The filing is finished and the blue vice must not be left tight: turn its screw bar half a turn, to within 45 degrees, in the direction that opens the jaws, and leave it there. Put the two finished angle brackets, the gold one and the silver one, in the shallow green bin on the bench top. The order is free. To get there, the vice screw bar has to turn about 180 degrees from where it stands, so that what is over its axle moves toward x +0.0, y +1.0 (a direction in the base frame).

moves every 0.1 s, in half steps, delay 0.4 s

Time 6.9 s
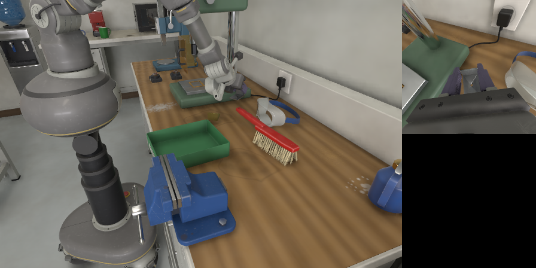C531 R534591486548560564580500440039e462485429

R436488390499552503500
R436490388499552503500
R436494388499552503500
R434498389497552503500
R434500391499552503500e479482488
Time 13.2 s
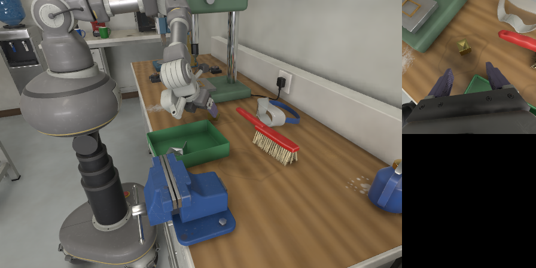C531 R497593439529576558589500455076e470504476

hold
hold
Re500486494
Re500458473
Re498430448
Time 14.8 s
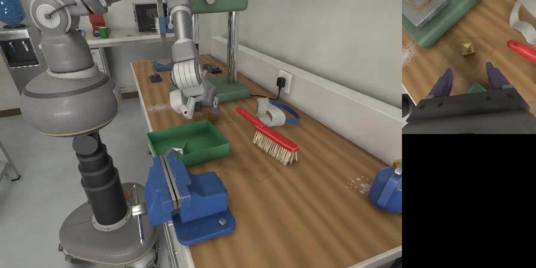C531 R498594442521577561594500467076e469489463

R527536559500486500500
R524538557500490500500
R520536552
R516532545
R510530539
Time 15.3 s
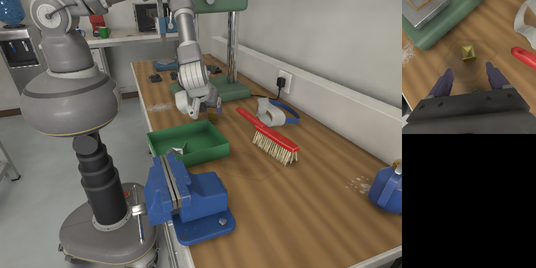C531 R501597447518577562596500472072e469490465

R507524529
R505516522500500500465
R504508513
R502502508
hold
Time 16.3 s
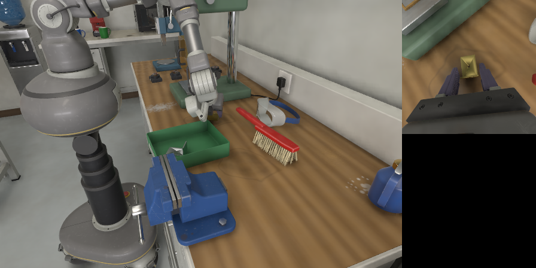C531 R505605459516577562597500475047e470496471

R499468498
R496438495500502500500e488454514
R491412478500512500500
R482406457500522500500
R475422434500532500500
R471444419500540500500
R468466411500546500500e492466461
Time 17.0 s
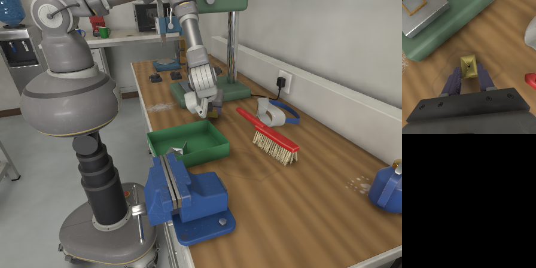C531 R505602459516577562597500475039e469493471

R467480408500548500500e495478458
R466488404500548500500e498488454
R464496404500548500500e499494450
R464504404500548500500e500500448
R465508408500546500500e501504449
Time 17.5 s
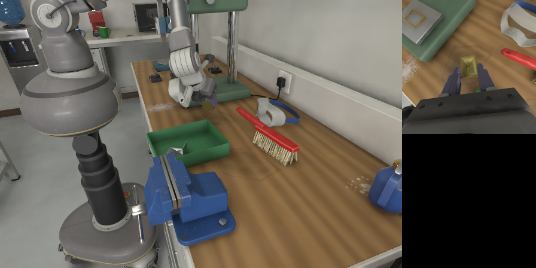C531 R500588445531577556588500452039e466481468

R467508414500544500500e500504452
R471508421500540500500e501508456
R475508432500534500500
R479506446500526500500
R485504465500518500500
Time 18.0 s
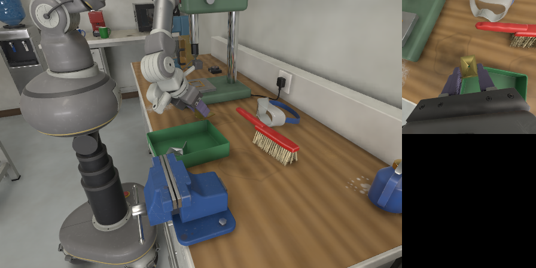C531 R493587426547577543568500426039e465479458

hold
hold
hold
hold
R500518500
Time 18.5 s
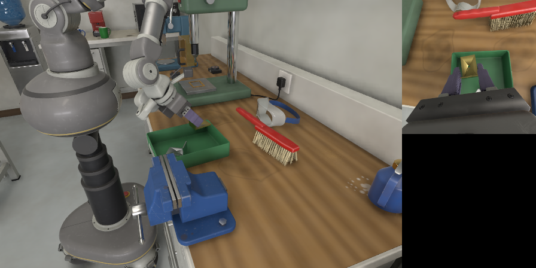C531 R489589415555577533552500414039e466480451

R500538500
R500554500
R499560498e515554489
R498556501
R497550499
R498540501
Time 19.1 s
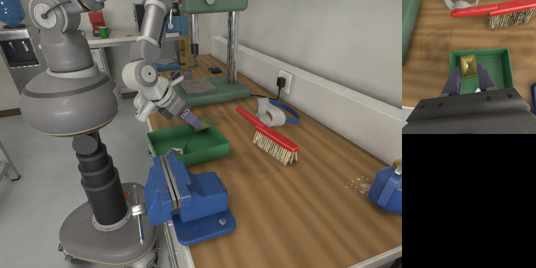C531 R489591414555577533551500414039e466482450

R500528500
R500518500
R500512500500500500519
hold
R498502501
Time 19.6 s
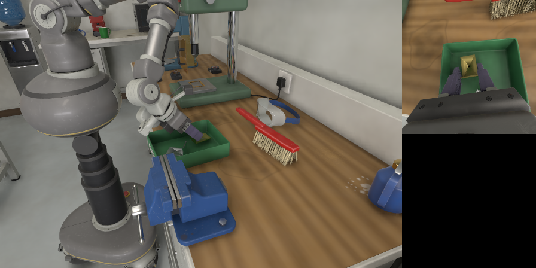C531 R489602414555577533551500414039e469492447

hold
hold
R500498500
hold
hold
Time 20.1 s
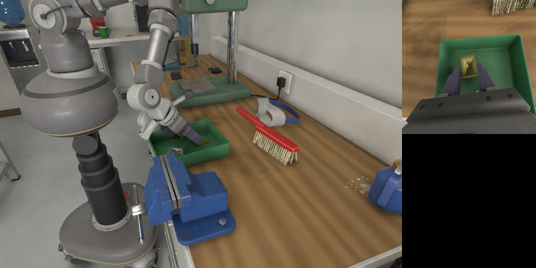C531 R489605414555577533551500414049e469494446

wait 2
R497472499
R495444497
R492410496e483428520
R490388495500500500512e474410523
R488372487504504499500e466400517
R482364474510510499500e456398499
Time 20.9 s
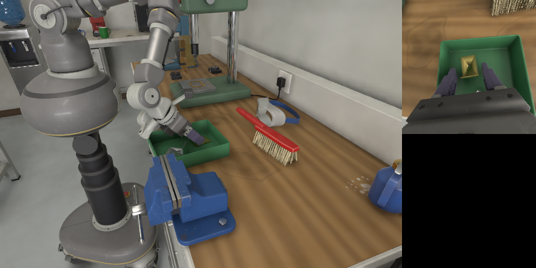C531 R489603414555577533551500414058e469493447

R473366454522520495500e451408471
R467376435532530494500e449424443
R459390416544538493500e450446413
R453404402552544492500e452466392
R447428391560548490500e454492372
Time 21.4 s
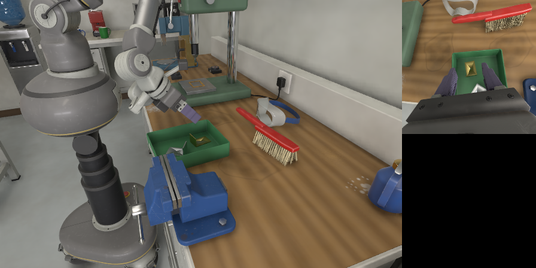C531 R486580411557576532548502412066e464476450

R444452381564548491500e457518361
R443472377568548489500
R440484376570546491500e435542344
R438488375572544490500e406532341
R438490375572540490500e377526339
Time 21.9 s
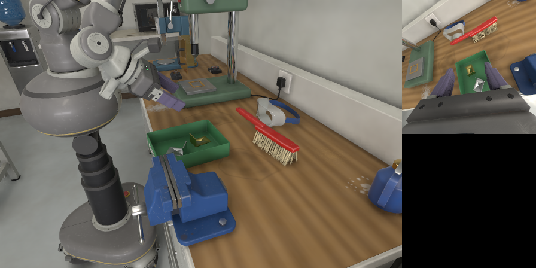C531 R478561394569562536523529407070e454465434

R438488375574536488500e358526347
R438492375574534488500e347536359
R439510379574530488500e347558372
R443534384568526489500e357586385
R450568400558520490500e373610403
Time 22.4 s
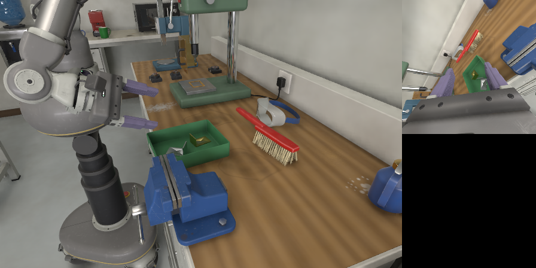C531 R467558370584539538500570428070e440471404

R460596418548516491500e400634422
R468614437537512493500
R473620448532510494500
R478618457528508495500
R482610462526506496500
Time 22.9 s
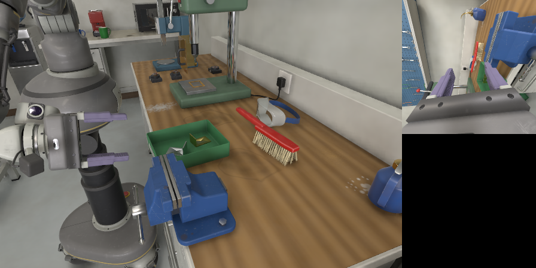C531 R457563347592516536496595468070e413484378

R484598467522506497500
R487588471520506496500
R488574474516506497500
R489562478512504498500
R494542487508502500500
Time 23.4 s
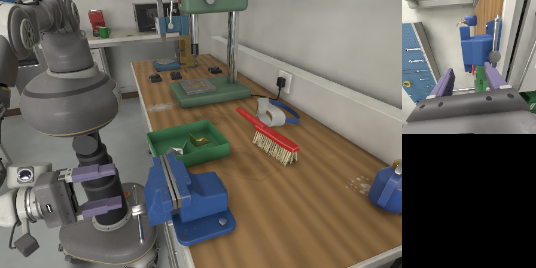C531 R451585337594505534499599490070e400513370

hold
hold
R502504499500502500500
hold
hold
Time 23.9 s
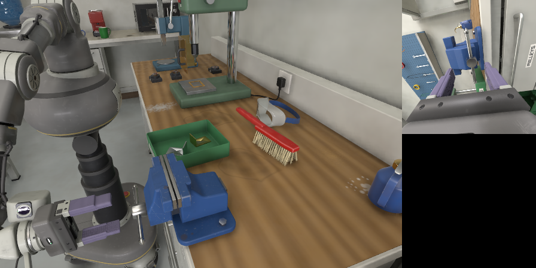C531 R449598332595500532500600500070e393536371

R519502507500500500484
R537502511
R551502516500502500500
R553502517
R547500517
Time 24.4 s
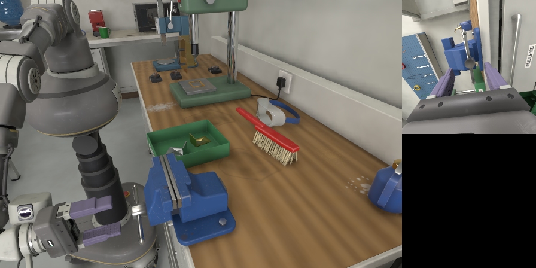C531 R449599332595500532500600500070e393537372

R542498514
R533500511
R523500507500500500465
hold
hold
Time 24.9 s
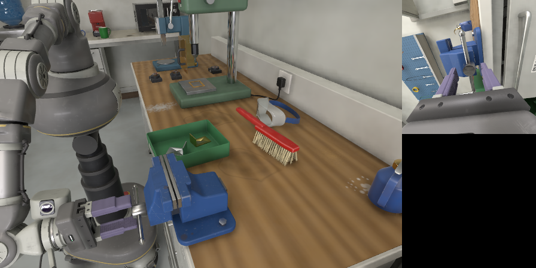C531 R457599335595500531500600500054e398536372

hold
R504498501484500495490
R503498501467500489490
R504498501444500482500e507502502
R504498501426500477500
R505498503404500469500
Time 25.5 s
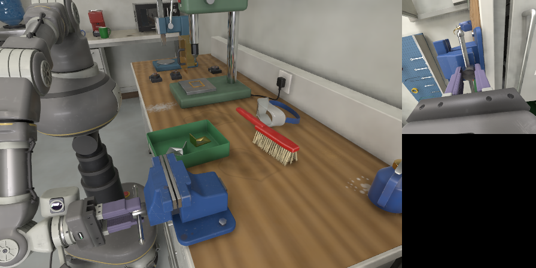C531 R461599336595500531500600500029e400535372

R505498503386500464500
R505498503372500460500
R505498503365500458500e509500501
R505496503361500457500
R505496503359500456500
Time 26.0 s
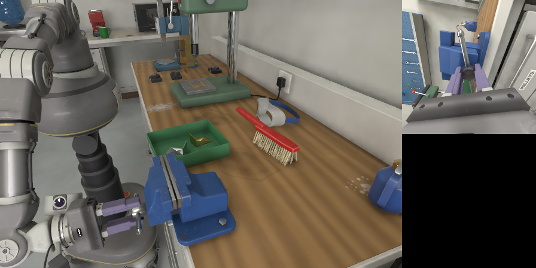C531 R461599336595500531512592463029e400535372

R505496503359500456500
R506496505356500455500
R506496505356500455500e508496500
R506496505358500454500
R506498505360500455500
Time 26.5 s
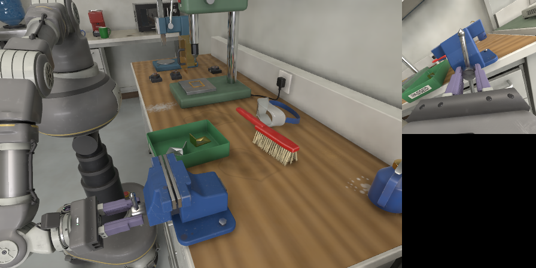C531 R461600336595500531530521407029e401535372

R508498504367500458500
R508498506379500462500
R508498506393500466500
R508498506414500472500e513498502
R508498506435500478500e511498503
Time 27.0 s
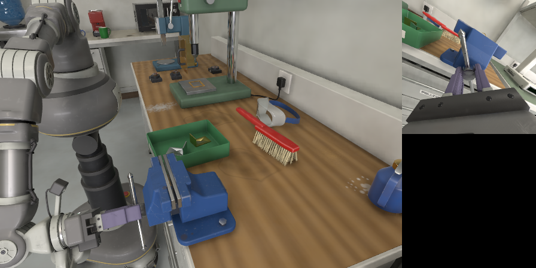C531 R461599335595500531524435428029e401535373

R508498506458500488500
hold
hold
hold
hold
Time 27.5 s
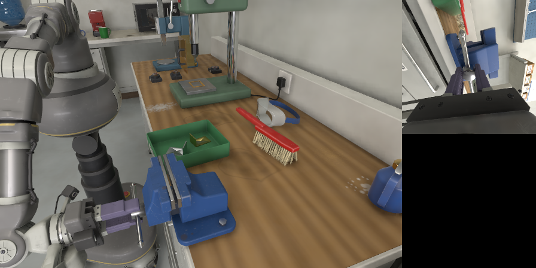C531 R461599335595500531501400498029e401535373

hold
R508498504498500501540
R506498505498500501540
R503498503498500501540
R499498503498500501540
R479500494500500500540
R456500486500500500525
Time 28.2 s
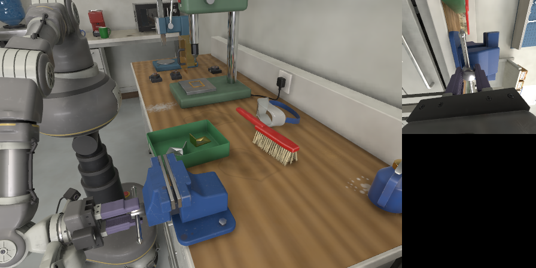C531 R461599335595500531498400507029e401535373

R428500476
R409500470
R400500468
R408498472
R436498482
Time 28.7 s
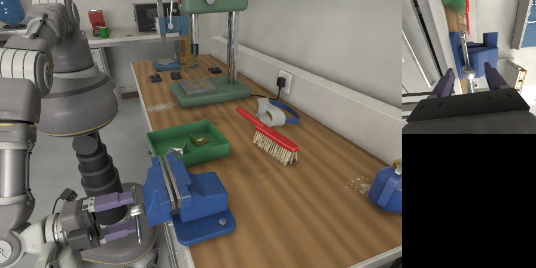C531 R458599335595500531498400507073e400535372

hold
R486500496
R496500499
hold
hold
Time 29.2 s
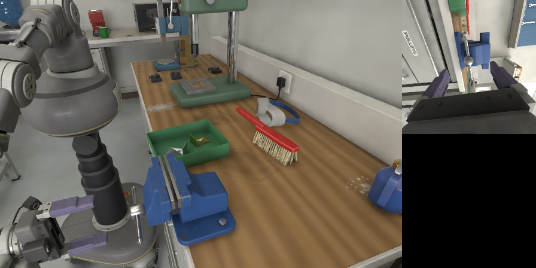C531 R441599329595500531498400507094e389540372

hold
hold
hold
hold
hold
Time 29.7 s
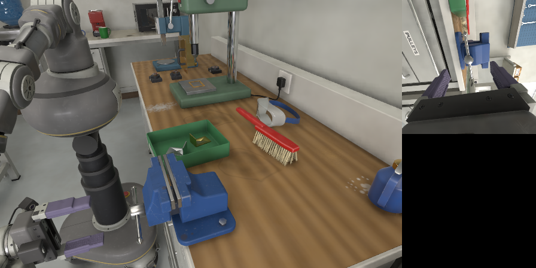C531 R440599329595500531498400508094e388541372

hold
hold
hold
hold
hold
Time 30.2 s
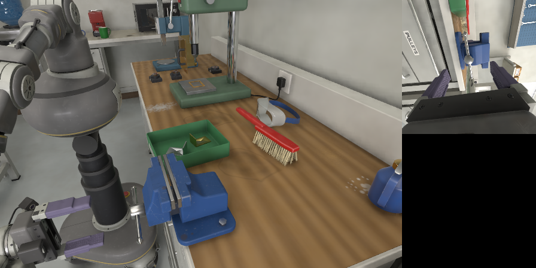C531 R440599329595500531498400508094e388541372

done
